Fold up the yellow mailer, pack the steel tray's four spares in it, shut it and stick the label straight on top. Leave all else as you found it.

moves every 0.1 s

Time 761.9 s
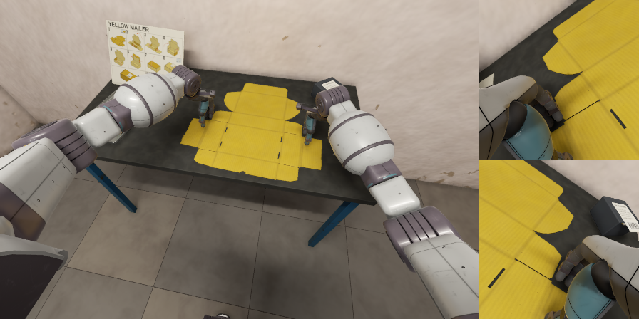C554 R572678407494597478522523595056t522520653i529596655m506596654e599623283 L460678434495597478478477405056t521481653i529403654m506404654e396599326 E511554

R493502481 L498502478
R494502476499499500500 L495503472498500501500
R493502473e512507481 L494503467498499501500i501502500
R493502470498498500500i501498500 L493503464i501503500
R493501469 L492503463498500500500i501504500
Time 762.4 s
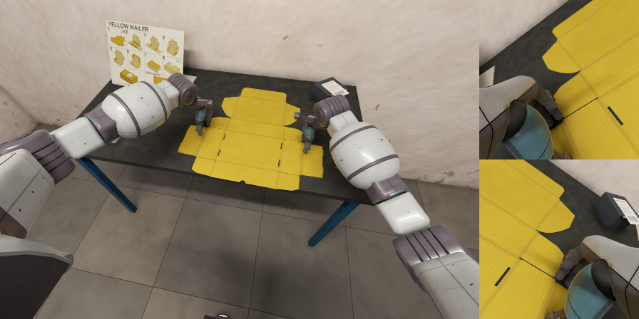C554 R569678395495597478521523595057t522520653i530598655m506596654e604627273 L457678420495597478479478405058t521481653i530401655m506404654e385599318 E511554

R492501468 L492503463498499500500e475496482
R492501469499499500500i501498500 L492503463i501504500e476495483
R493501470499498500500 L493503464
R494502471 L494502466498500500500
R494501475 L494502470498499500500
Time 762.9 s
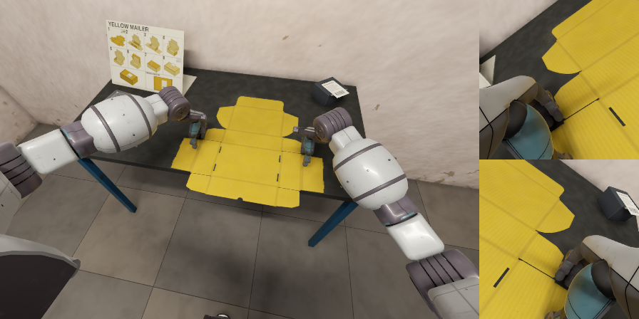C554 R566678379496597477520523595056t522520653i530596654m506596654e609632261 L453678402495597478481477404056t521481653i530405655m506404654e372598308 E511554

R494501480499499501500 L495502475
R496501488i500499501 L497502485
L500502494
R500501500499499500500
hold
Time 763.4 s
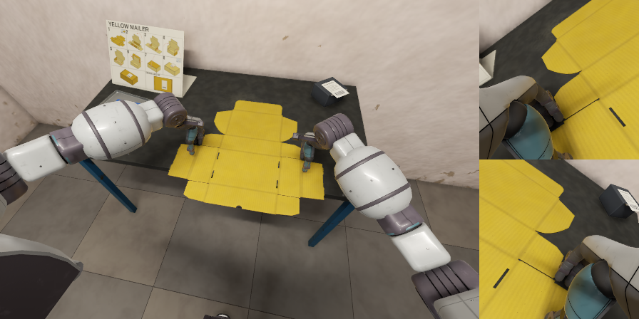C554 R565678373495597477519523595055t522520653i530595655m506596654e611633257 L452678395495597477482477404056t521481653i530405655m506404654e368597304 E511554

Li500499500
R499499499i500502499m500501500 L501500498
R499487499t500496500i500506499m500505500 L502487496500501500500
R497475501500498500500t500492500i500510499m500508500 L504474492502501499500
R488474503502491501500t500491500i501512500m500508500 L510475477508503497500i501499500
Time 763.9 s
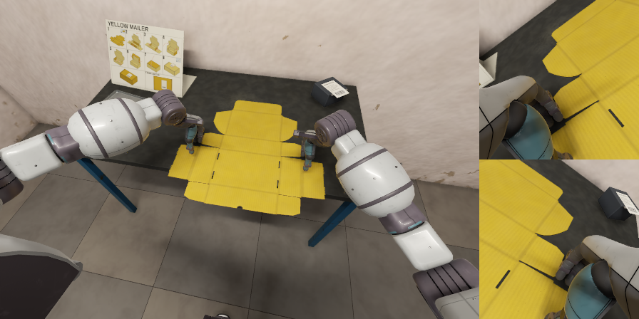C554 R564675373496597477518524595060t521518653i530598654m506599654e611632258 L452674394495597477481477404056t521481653i530404655m506404654e366595303 E511554

R479484502502485502500t500494500i501510500 L517487459513505495500e474493473
R475494501503482502500i500502500 L520497448516506494500e473497467
R474497503504481501500i500498500 L521497448517506493500i499500500
R475501504503482502500 L522500448517506493500
R475503504503482502500 L522500448517506493500
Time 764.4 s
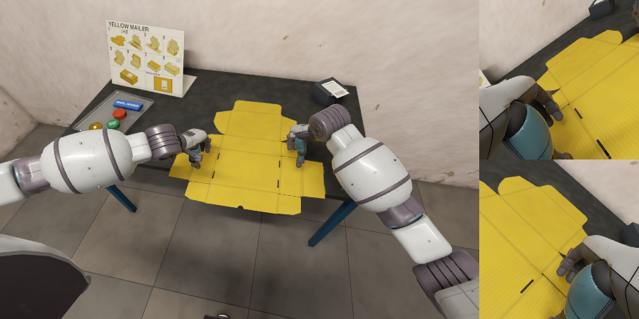C554 R553669375500598481490519598075t521511653i530607654m506605654e611630262 L462669374503600504472504404057t521481653i530404655m506403654e354595287 E511554

R475502504503482502500 L522500448517506493500
R474502503503481502500 L522500448517506493500e491513463
R474501503503481502500 L522501448517506493500e494515463
R475501503504482502500 L521501448517506493500e496518460
R475503503504482503500 L522503448517506494500e500522458
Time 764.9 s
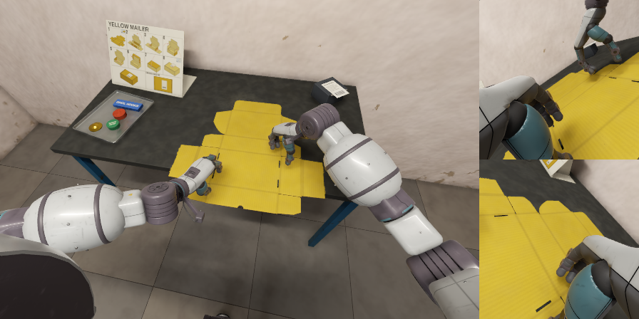C554 R539670377503599488454512588074t521510653i530606655m506605654e609629266 L475668345518592536464540416057t521481653i529404655m506403654e349602267 E511554

R475502503503482503500 L523506451517506494500e505526457
R475500504503482502500 L525514461516505493500e512531460
R475503503503481502500 L526525472513505494500e519535466
R475502503503481502500 L526532484510504495500e524535474
R475501504503482502500 L524533492508503496500e525531482
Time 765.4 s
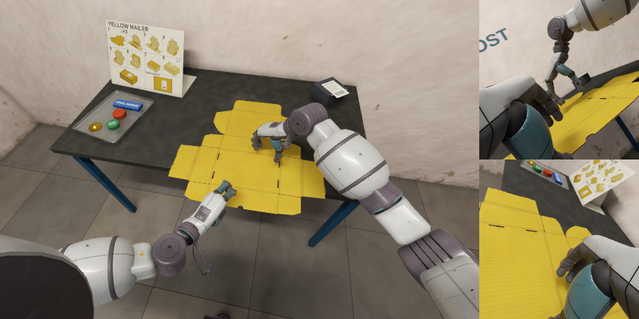C554 R525670379502600494426506567074t521510653i530606655m506605654e606627273 L489676328531577555462564433057t521481653i529404655m506403654e356618248 E511554

R475502503503482502500 L515522496
R475505502503482502500
R480513503503485502500 L500501500
R485523502502489501500
R492528500
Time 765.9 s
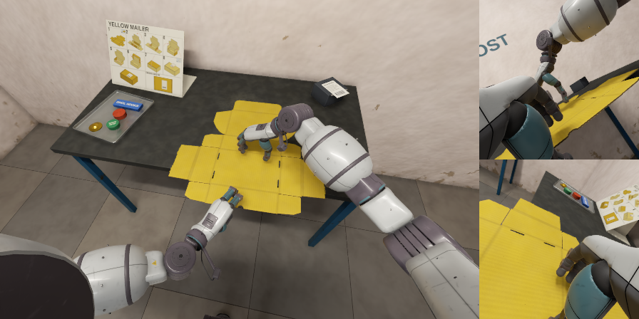C554 R515675381500600500411501545074t521510653i530606655m506605654e599627279 L493681327533574558462567436057t521481653i529404655m506403654e361623246 E511554

R498523500
R501514500
R501510499500500500500
Ri499500500m500501500
hold
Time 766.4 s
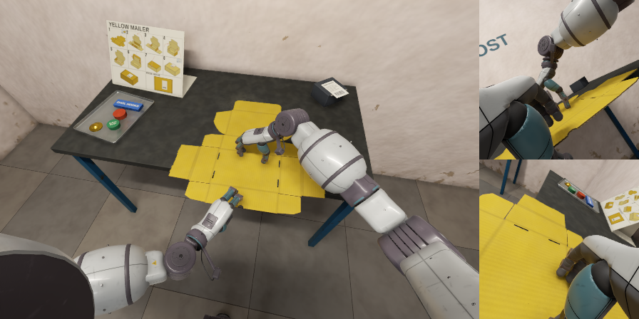C554 R513680382501600500410500543075t522510653i530606654m506605654e598628279 L493682328533575558462567436057t521481653i529404655m506403654e361623247 E511554

R501510499t500502500
hold
Rt500502500m500501501 L500499502
L501499503
Ri500499501m500501501
Rt500503500m500502501
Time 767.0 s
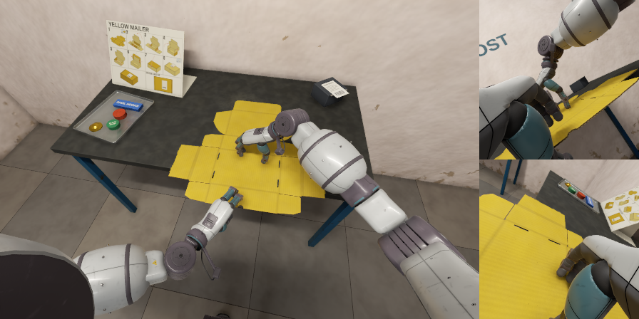C554 R513680381500600500410500543075t521509653i529605654m506605654e598628279 L493681328533575558462567436057t521481653i529404655m506403654e361623247 E511554

hold
hold
L505500512
Rt500503500 L510499522500499500500
L512493524
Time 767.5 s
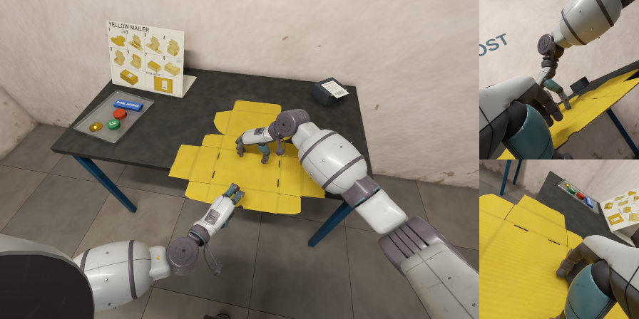C554 R513680381500600500410500543075t521510653i529605655m506605655e598628279 L495681332533574558463567436057t521481653i529404655m506403654e363625249 E511554

Rt501504500i501500499 L510487520500499500500
L505478515500499500500e501498513
Rm500502500 L502470512t501497500e496494513
Rt500504501 L501467514500498500500t500495501e497494514
L502471519500497500500t500493501e501497515
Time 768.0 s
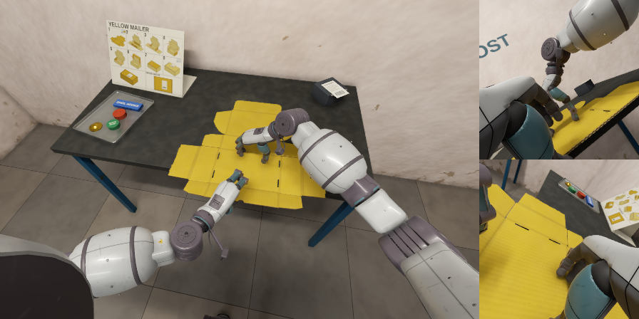C554 R513680381501600500410501543075t521510653i530605654m506606654e598627279 L498670339532575558464566434062t522486653i529404655m506403654e364624255 E511554

L503475526501496500500t500492500e505500517
L501482531500495500500t500490500e508502517
Ri500499501 L499489534500494500500t499489499e510505515
Rt500504500 L496495535500492500500t499489499e512507512
L492502534500491500500t498489499e513509509
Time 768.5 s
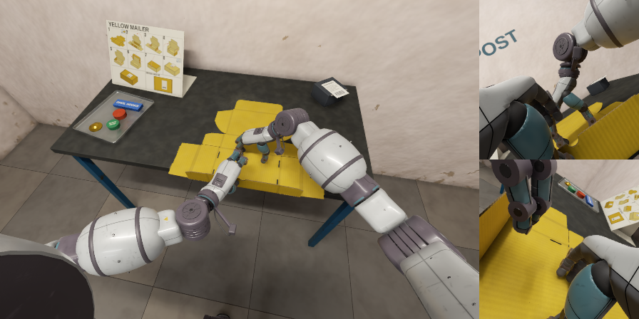C554 R513680382501600500410501543074t521511654i530606655m506607654e598628279 L498662353526575561471566431058t523482654i529404655m506403654e368626262 E511554

Rm500500501 L490505534501491500500t497490499e513509507
L489513532501491500500e514511504
Rt501502500 L489515530501491500500e515511503
Rm500499500 L493512520t497497499
Rt501502500 L497506510501497501500t497499500
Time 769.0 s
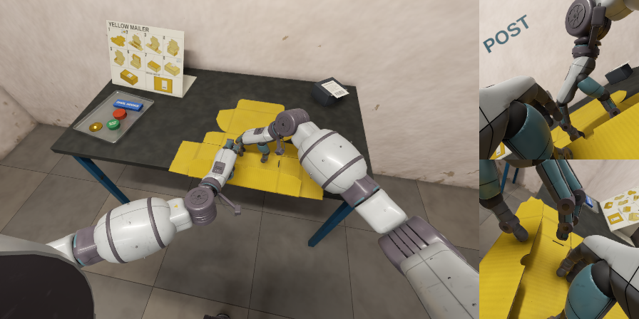C554 R513680382501600501410500543073t520513653i530606655m505607655e598628279 L493665367517575564481567428049t522473653i529404655m506403654e374630265 E511554

Rt502500500 L499504504t497502500
Rm501498500 Lt496503500
Rt503499501 L499503502500500500500t498500500i500502500m500501500
Ri501498500 L500498491497499501500t499497501i500505500m500505500
Rt504498501 L501493479494498502500t499494501i500508500m500508500
